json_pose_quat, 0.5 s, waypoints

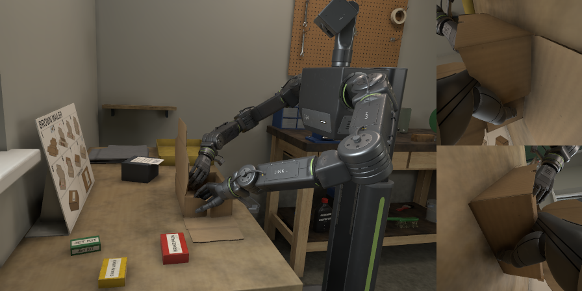R 536 -86 823, 58 7 -81, -1 100 8, 8, tips 16 31 105, 17 49 104, 4 54 104, -10 51 102, -23 55 91. L 551 137 824, 78 2 -63, 1 100 6, 0, tips 8 -32 104, 16 -44 105, 3 -43 105, -10 -43 102, -24 -41 92. Base. Camera 716 1017 1221, -23 -95 -21, -97 22 5
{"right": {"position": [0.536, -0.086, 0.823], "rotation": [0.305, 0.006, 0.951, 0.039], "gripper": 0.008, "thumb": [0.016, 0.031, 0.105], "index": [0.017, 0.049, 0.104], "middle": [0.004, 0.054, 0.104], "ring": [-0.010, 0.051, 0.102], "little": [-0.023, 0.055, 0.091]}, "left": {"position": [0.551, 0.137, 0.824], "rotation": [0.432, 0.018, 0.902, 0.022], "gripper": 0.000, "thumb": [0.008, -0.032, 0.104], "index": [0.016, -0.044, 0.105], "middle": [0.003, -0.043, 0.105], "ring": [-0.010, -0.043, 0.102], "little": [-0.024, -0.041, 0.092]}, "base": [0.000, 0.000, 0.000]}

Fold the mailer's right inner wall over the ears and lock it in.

{"right": {"position": [0.534, -0.083, 0.805], "rotation": [0.326, -0.001, 0.944, 0.046], "gripper": 0.000, "thumb": [0.016, 0.054, 0.094], "index": [0.017, 0.046, 0.103], "ring": [-0.010, 0.051, 0.101], "little": [-0.023, 0.054, 0.091]}, "left": {"position": [0.552, 0.141, 0.812], "rotation": [0.447, 0.020, 0.894, 0.021], "thumb": [0.015, -0.050, 0.098], "index": [0.016, -0.036, 0.102], "middle": [0.004, -0.038, 0.103], "ring": [-0.010, -0.041, 0.101], "little": [-0.022, -0.041, 0.092]}}
